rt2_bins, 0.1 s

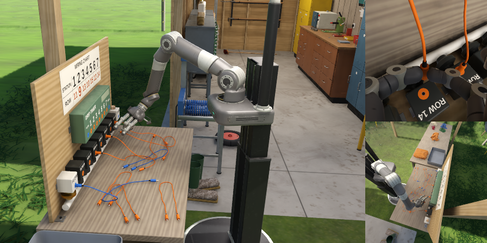R 618 -282 113, 63 34 -69, 18 81 56, 5, tips 0 -17 160, 30 92 178, 0 11 162, -30 92 178. Base. Camera 589 1739 1005, -15 -91 -38, -99 15 3

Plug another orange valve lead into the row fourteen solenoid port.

0 132 126 130 136 135 133 255 128 128 128 128 128 128 128 128 128 128 128 128 128 128 128
